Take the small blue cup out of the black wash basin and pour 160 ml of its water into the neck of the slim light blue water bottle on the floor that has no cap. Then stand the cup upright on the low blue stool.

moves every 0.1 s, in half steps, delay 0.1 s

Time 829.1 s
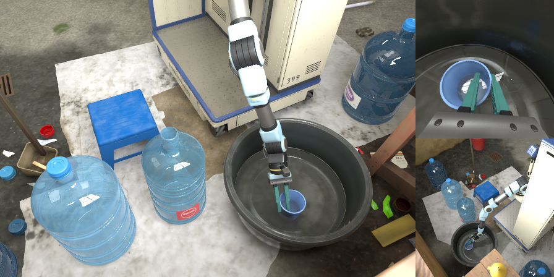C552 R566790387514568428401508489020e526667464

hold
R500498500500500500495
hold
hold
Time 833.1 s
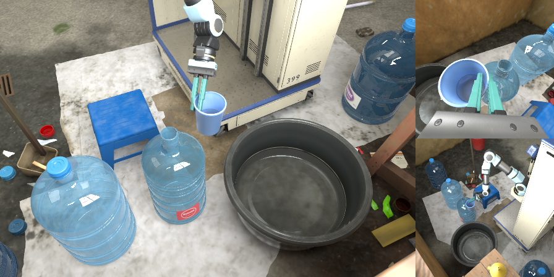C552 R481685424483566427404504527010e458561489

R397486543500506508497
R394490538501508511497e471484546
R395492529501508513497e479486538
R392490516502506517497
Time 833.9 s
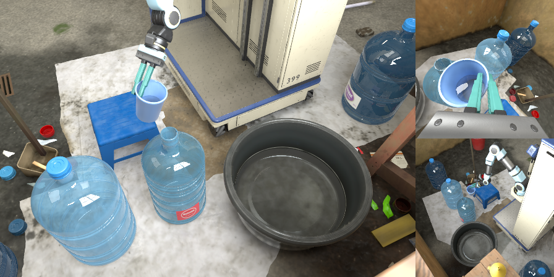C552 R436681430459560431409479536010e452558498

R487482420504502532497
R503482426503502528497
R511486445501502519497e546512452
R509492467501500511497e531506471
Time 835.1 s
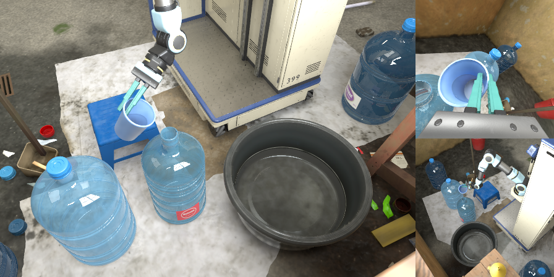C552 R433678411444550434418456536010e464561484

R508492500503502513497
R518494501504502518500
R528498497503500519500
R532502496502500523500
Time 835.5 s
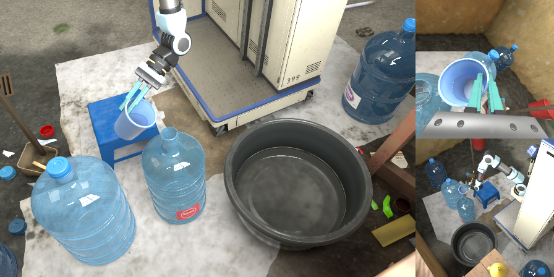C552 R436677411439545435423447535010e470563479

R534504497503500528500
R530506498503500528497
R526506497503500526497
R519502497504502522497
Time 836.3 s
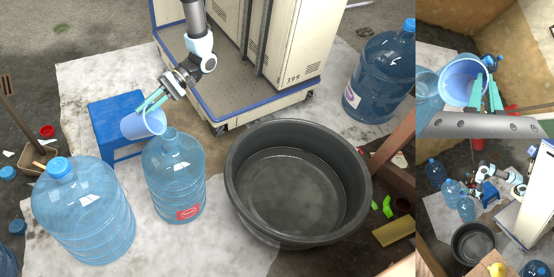C552 R445679410427525437446423532010e483574466

R506494500502500509497
R504494501500500508497
R502496501500500506497
R502496501501500504497
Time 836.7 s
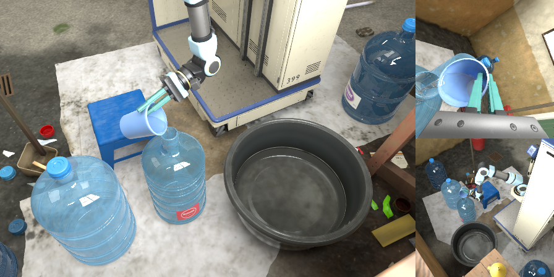C552 R446678410425521437451419532010e485576464

R504494499501500504497
R504496501501500504497
R502496501501500504497
R502496501499500504497
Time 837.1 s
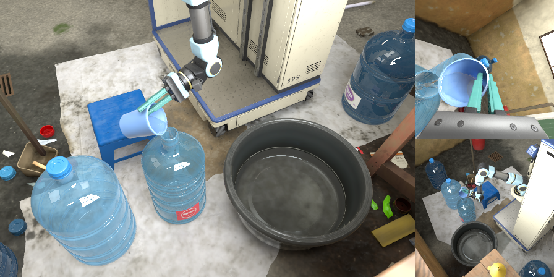C552 R447677410424519437453417531010e486576464

R502496501498500506497
R502496501500500506497
R504496501501500504497
R504496499501500504497
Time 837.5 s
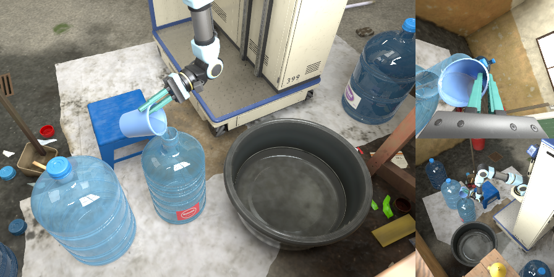C552 R447677410424517437456415531010e487577463

R502496499501500504497
R502496501501500504497
R504494501500500506497
R504494501500500506497
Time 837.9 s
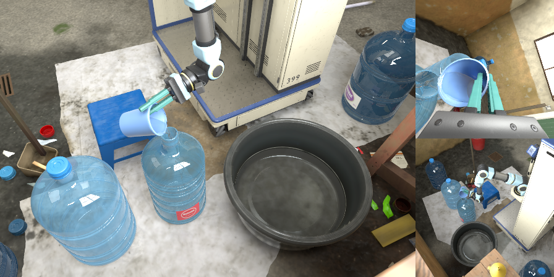C552 R448677409423515437459414530010e489578462

R502496501501500504497
R502496501501500504497
R504496499498500506497
R504496499500500506497
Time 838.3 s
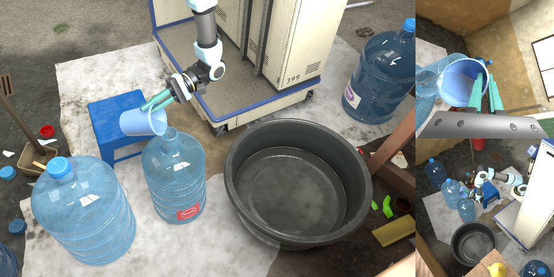C552 R449676409423512437462412530010e490580461

R504496501501500504497
R504496501501500504497
R504496501500500506497
R504496499500500506497
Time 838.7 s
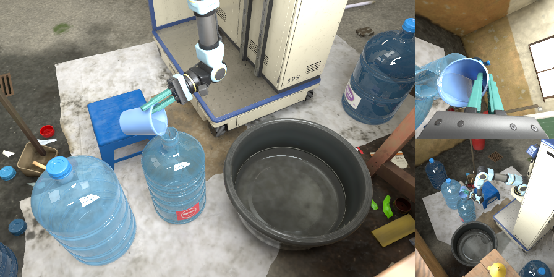C552 R450676409422510438466411529010e491581460

R504496499500500506497
R502496501500500506497
R502496501500500506497
R504494501500500506497
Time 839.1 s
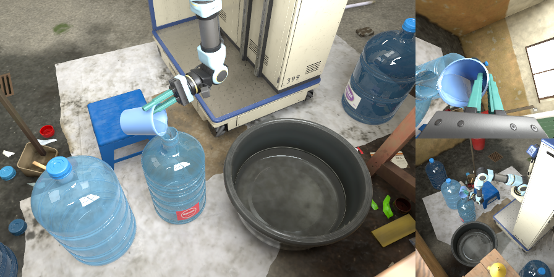C552 R450675409422506438470409529010e493582460

R506494502500500506497
R504496499500500506497
R504496499500500506497
R504496499500500506497
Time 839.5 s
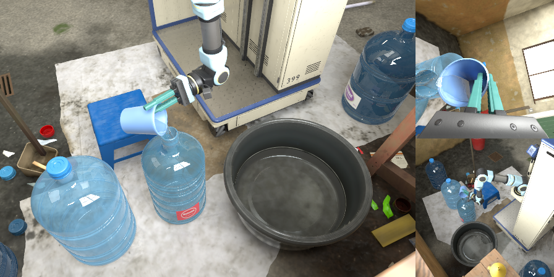C552 R451675409422503438474408528010e494583459

R504494499500500506497
R506494500502500507497
R506496500502500507497
R506496502500500506497
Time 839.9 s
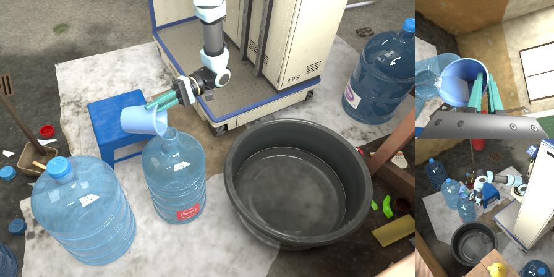C552 R452674409422500437478406527010e496585458

R506496502500500508497
R500498500499500502497
R491502502499500489497
R482506504498500479497
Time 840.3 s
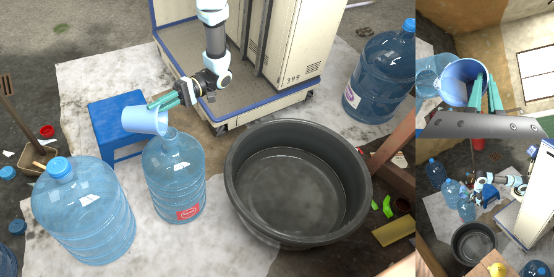C552 R453674409422499437480406527010e496585458

R478508504495500472497
R479510502494500467497
R478510504496500468497
R480508505496500468497
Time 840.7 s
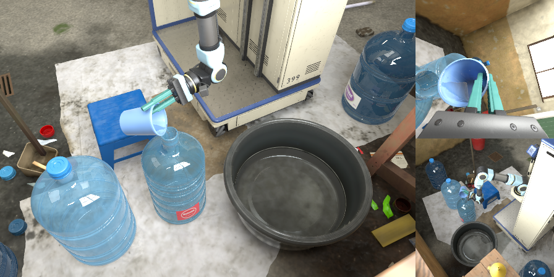C552 R448677409423514437460413530010e488578463

R480508505494500467497
R479508509494498467497
R475504514496498468497
R472500517496500468497
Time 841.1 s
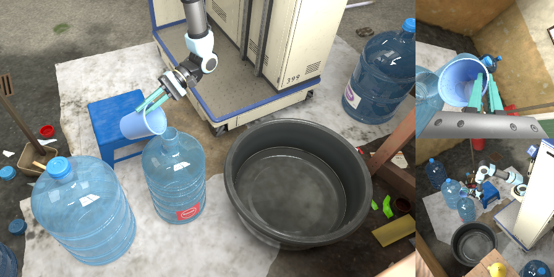C552 R444679411429530436440427533010e478570470

R471498521494500469497
R473496522494500469497
R476496520496500468497
R483496516499500475497e473470540
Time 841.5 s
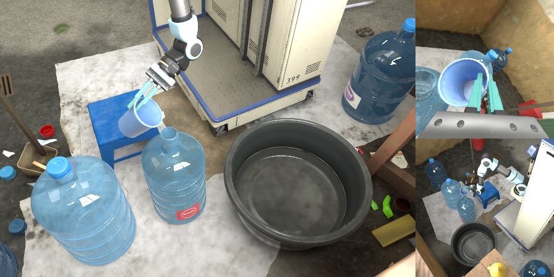C552 R438679415438544435425445536009e468563480

R494496509499500489497e491486518
R499498502499500498500e499496504
hold
hold
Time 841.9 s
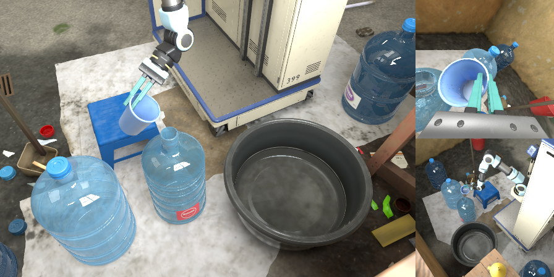C552 R436679417441548435420452536009e466561483

hold
R500498500
R500500500
hold
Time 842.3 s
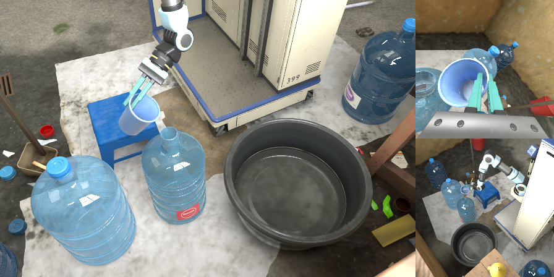C552 R436679417441548435420452536009e466561482

hold
hold
hold
hold
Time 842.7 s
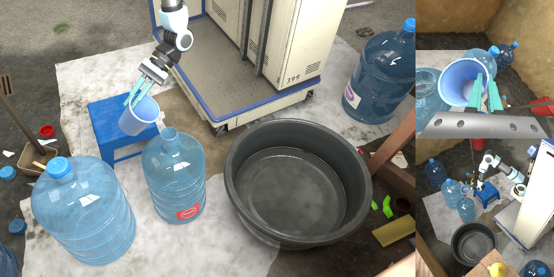C552 R436679417441548435420452536009e466561482

hold
hold
hold
hold
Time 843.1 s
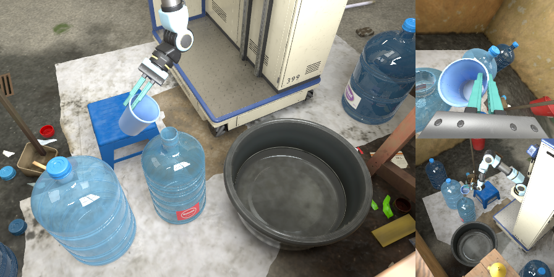C552 R436679417441548435420452536009e466561482

hold
hold
hold
hold
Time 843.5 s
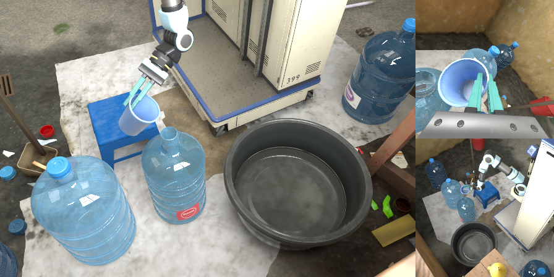C552 R436679417441548435420452536009e466561482

hold
hold
R498502506500500494500
R494506513497500489500
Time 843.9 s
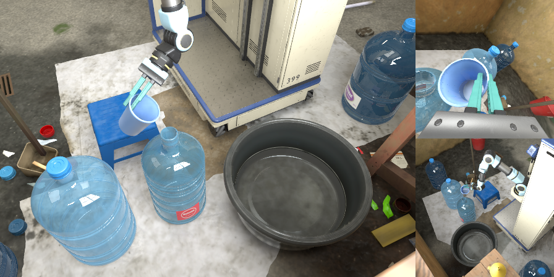C552 R436679417442548435420452536009e466561483

R489512524497500481500
R487518534497502474500
R483522541494504469500
R481528547492504467497
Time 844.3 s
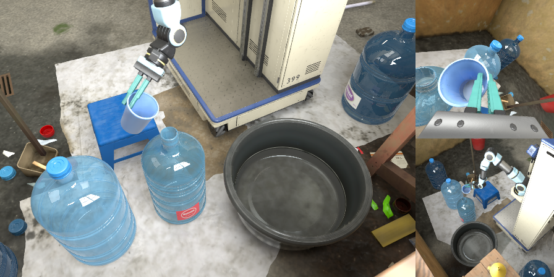C552 R434682422449555434414467539009e456561491

R478530552492508467500
R475532555492512467500
R472534559492516469500
R466538565493522473500e425536571
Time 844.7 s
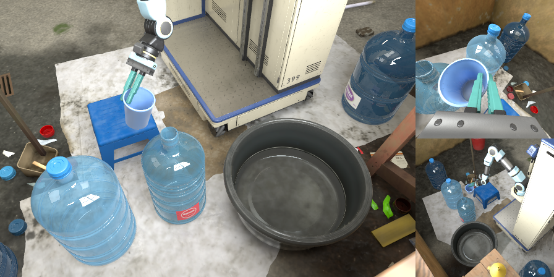C552 R429689434459563434412492547009e442564504

R463542569495526480500e418552579
R459546574495530486500e429558572
R456548579496532491500e441564565
R453552583498532493500e449564557
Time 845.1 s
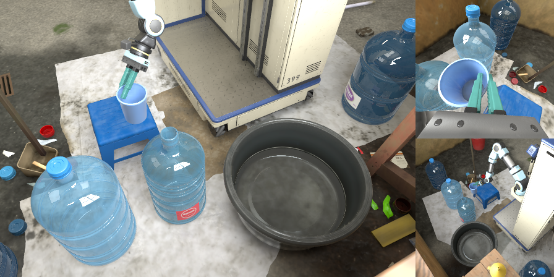C552 R421699449455566440424506564009e426577520

R453554583497530497500e455562552
R453554581498528499500e456572565
R453556581501524498500e463570567
R456558579501522498500
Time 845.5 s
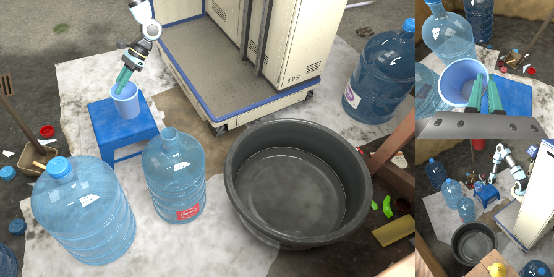C552 R410711467444567451440509580009e417591533

R459562576498520499500
R460568570498518499500
R465568561500514500500e487560524
R474566551500510500500e492552506
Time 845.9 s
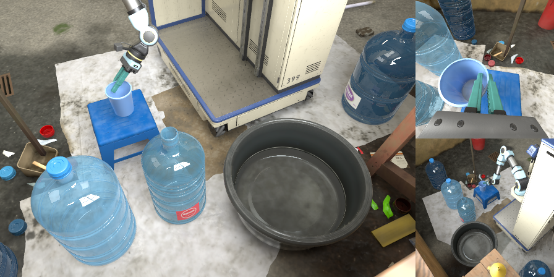C552 R401726483438567459452510587009e413605542

R482562537500506500500
R487556525500504500500
R492546514500504500500
R495538509
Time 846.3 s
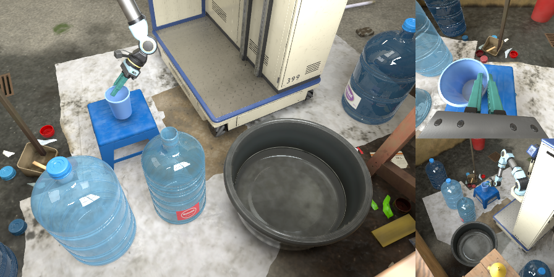C552 R397739490436567461456510589009e412616544

R499526504
R499514502
R500506500
hold
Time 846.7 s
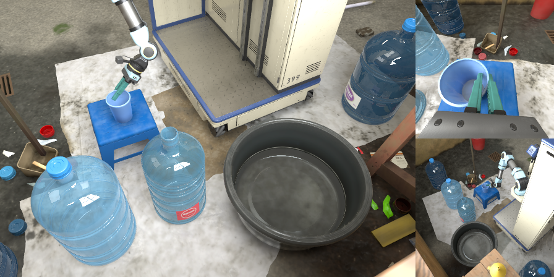C552 R397744491436567462457510590009e412620544

R502502501500500500497
hold
hold
hold
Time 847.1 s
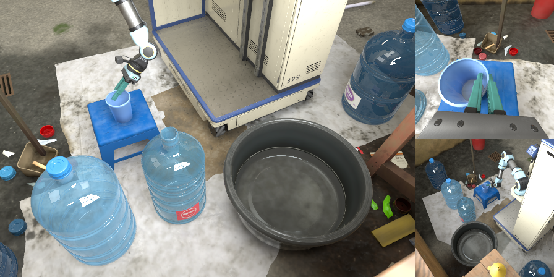C552 R397744491436567462457510590009e412620544

hold
R502502501502500501524
hold
hold
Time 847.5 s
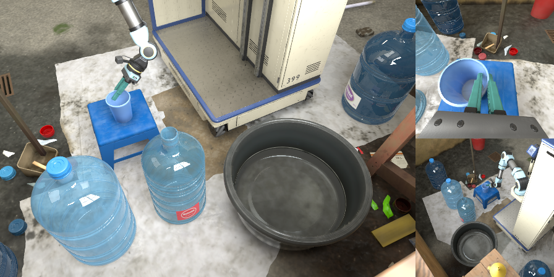C552 R397745491436567462457509590018e412620544

hold
hold
hold
R504492501
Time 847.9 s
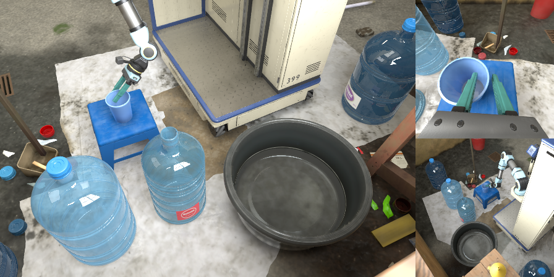C552 R397745491436567462457509590033e412620544

R511480507
R520460512
R529436516
R530422519500500500523e504430509
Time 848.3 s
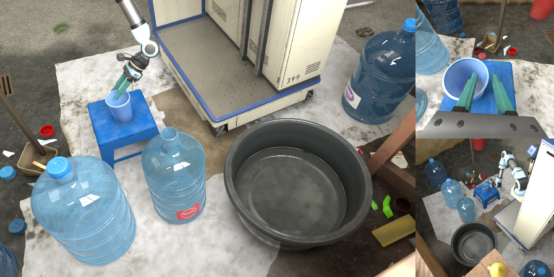C552 R400738493436567462457509590033e412613546

R527420516e506424508
R520432512500500500540e508438508
R511452507500500500532e508458508
R505472503e505474503
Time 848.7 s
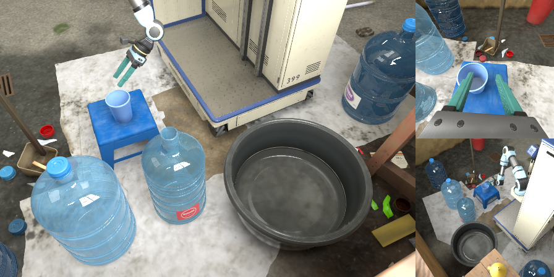C552 R405723496436567462457509590061e413600548

R504488501
hold
hold
hold
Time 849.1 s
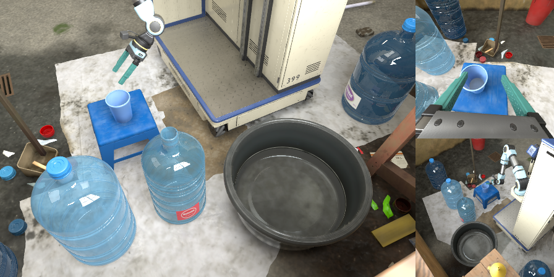C552 R406720496436567462457509590080e413598548

hold
hold
hold
hold
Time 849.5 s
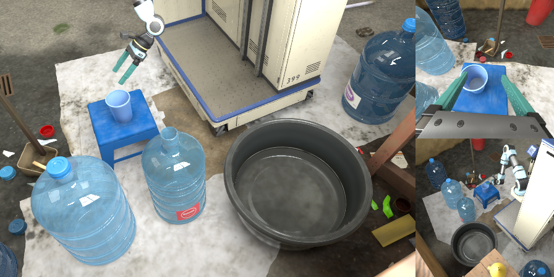C552 R406721496436567462457509590080e413598548

hold
hold
hold
hold
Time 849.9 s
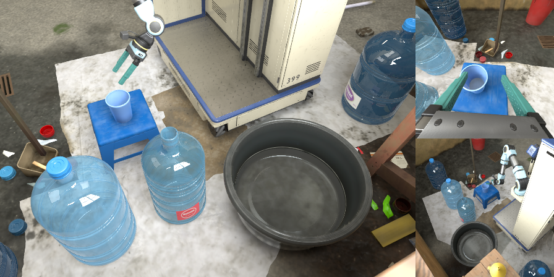C552 R406721496436567462457509590080e413598548

hold
hold
hold
hold
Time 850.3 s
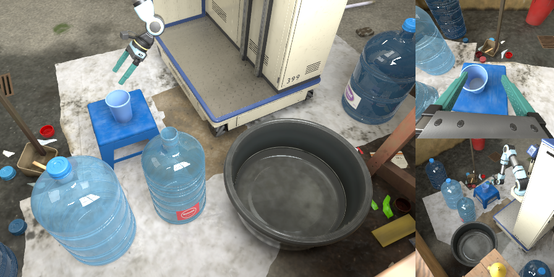C552 R406721496436567462457509590080e413598548

done
